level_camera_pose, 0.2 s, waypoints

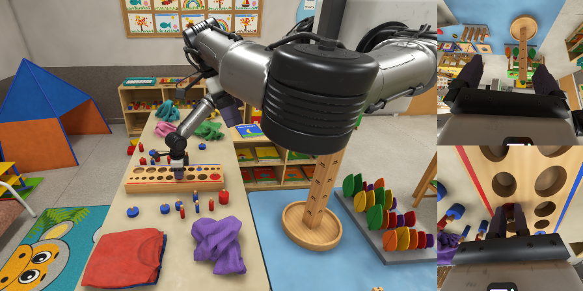R -181 681 879, 0 100 0, -4 0 100, 19. L 39 227 543, 40 91 -4, 10 0 100, 94. Base. Camera 754, 0 51 86, 100 0 0
R455670470500600500496500600019 L510557386540591496510500600094 B500500500

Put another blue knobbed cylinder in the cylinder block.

R455668470500600500496500600026 L510557386539592496510500600094
